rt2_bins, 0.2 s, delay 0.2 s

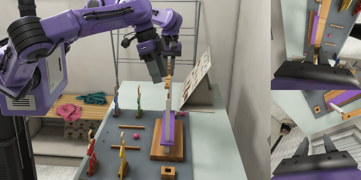R 546 -233 414, 32 -11 -94, 34 94 0, 50. L 588 37 337, 0 0 -100, -100 8 0, 17. Base. Camera 521 -1157 740, -5 93 -37, 100 5 -1

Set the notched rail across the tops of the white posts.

0 128 128 128 128 128 128 119 128 128 128 128 128 128 255 128 128 128
